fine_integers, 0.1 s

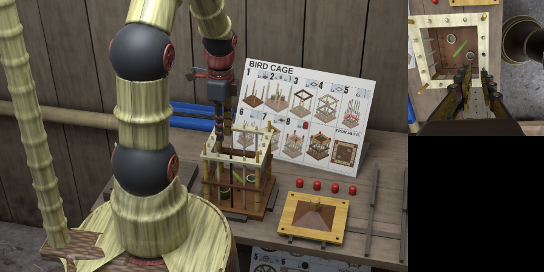R 490 -53 269, -1 1 -100, -100 7 1, 18. Base. Camera -889 -359 1261, 79 20 -58, 22 -97 -4
49021,-5280,26928,-21426,22936,180,1801,0,0,0

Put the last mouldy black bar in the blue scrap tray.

47418,-8072,25153,-21438,22962,50,1746,9,4,1
